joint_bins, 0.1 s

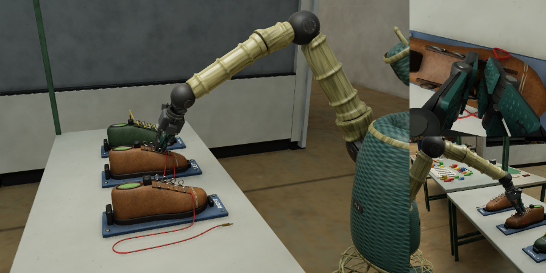R joints 152 6 9 94 -45 -44 115, 861 -265 942, 40 -31 -86, -91 -20 -35, 12. Torso joints 367. Camera 767 969 1426, -6 -94 -35, -100 7 -1

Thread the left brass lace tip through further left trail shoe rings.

128 118 122 129 125 129 135 27 128
